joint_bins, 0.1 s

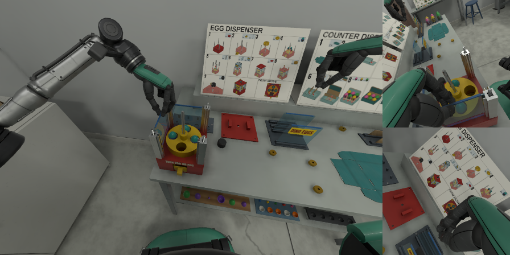R joints 114 94 -87 104 97 -73 -4, 458 -439 1088, -1 1 -100, 96 26 0, 0, tips 15 43 124, 24 51 126, 7 51 125, -10 41 60, -22 41 55. L joints 79 30 -60 82 111 -92 -41, 462 44 1013, -27 0 -96, 15 99 -4, 0, tips 16 -39 124, 23 -50 125, 6 -53 125, -10 -43 56, -22 -42 51. Torso joints 248. Base. Head -6 41. Camera 135 -9 1298, 66 -8 -75, -11 -99 1

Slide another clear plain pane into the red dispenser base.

128 128 128 128 128 128 128 0 128 128 128 128 128 128 128 128 128 128 128 128 128 128 128 126 129 128 130 126 130 127 0 127 132 130 128 126 129 128 126 129 128 128 128 128 128 128 128 128 128 128 128 128
